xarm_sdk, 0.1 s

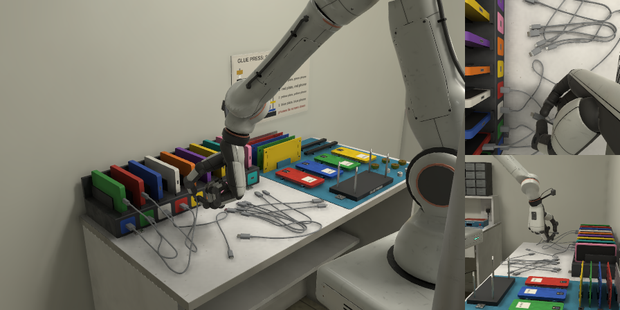R 580 230 98, 39 72 -57, -17 -55 -82, 0, tips 24 52 154, 26 81 156, 9 64 89, -14 61 79, -31 60 72. Base. Camera -317 684 572, 79 -51 -34, -55 -84 -2
arm.set_servo_cartesian([579.8, 230.0, 98.3, -124.6, -5.1, -25.0])
arm.set_gripper_position(0)
arm.move_thumb(24.4, 52.3, 154.1)
arm.move_index(26.3, 80.5, 156.4)
arm.move_middle(9.3, 64.1, 89.5)
arm.move_ring(-14.2, 61.2, 79.3)
arm.move_little(-31.1, 59.8, 72.0)
base.move(0.0, 0.0, 0.0)

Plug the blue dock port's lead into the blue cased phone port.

arm.set_servo_cartesian([585.2, 241.0, 107.5, -118.7, -6.1, -20.6])
arm.move_thumb(25.4, 58.1, 152.0)
arm.move_index(27.3, 74.6, 153.4)
arm.move_middle(9.3, 64.2, 89.4)
arm.move_ring(-14.4, 60.8, 79.8)
arm.move_little(-30.4, 59.8, 71.9)
